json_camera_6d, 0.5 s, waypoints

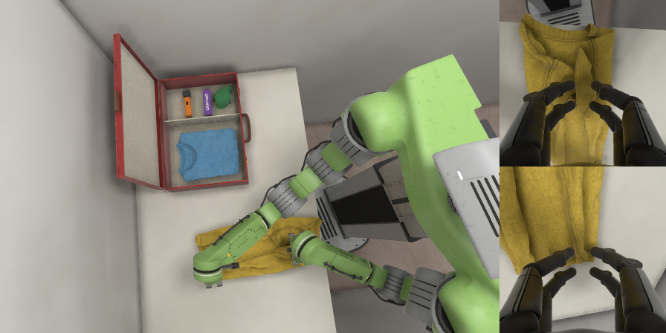R -128 371 1137, -4 36 93, 15 92 -35, 22, tips 19 -19 146, 18 19 146, -18 19 146, -18 -19 147. L 169 294 1146, 1 26 97, 12 96 -26, 22, tips 19 19 147, 18 -19 147, -18 -19 147, -18 19 147. Base. Camera 1257, -1 -19 -98
{"right": {"position": [-0.128, 0.371, 1.137], "rotation": [0.988, -0.129, 0.090, 0.153, 0.923, -0.353], "gripper": 0.022, "thumb": [0.019, -0.019, 0.146], "index": [0.018, 0.019, 0.146], "middle": [-0.018, 0.019, 0.146], "ring": [-0.018, -0.019, 0.147]}, "left": {"position": [0.169, 0.294, 1.146], "rotation": [0.993, -0.116, 0.017, 0.117, 0.959, -0.258], "gripper": 0.022, "thumb": [0.019, 0.019, 0.147], "index": [0.018, -0.019, 0.147], "middle": [-0.018, -0.019, 0.147], "ring": [-0.018, 0.019, 0.147]}, "base": [0.000, 0.000, 0.000]}

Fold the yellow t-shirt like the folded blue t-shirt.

{"right": {"position": [-0.123, 0.315, 1.112], "rotation": [0.754, -0.616, 0.227, 0.654, 0.736, -0.174], "gripper": 0.022, "thumb": [0.019, -0.019, 0.147], "index": [0.018, 0.020, 0.146], "middle": [-0.018, 0.019, 0.146], "ring": [-0.018, -0.019, 0.147]}, "left": {"position": [0.148, 0.361, 1.099], "rotation": [0.941, 0.335, -0.039, -0.336, 0.922, -0.194], "gripper": 0.022, "thumb": [0.019, 0.019, 0.147], "index": [0.018, -0.019, 0.147], "middle": [-0.018, -0.019, 0.147], "ring": [-0.018, 0.020, 0.147]}, "base": [0.000, 0.000, 0.000]}
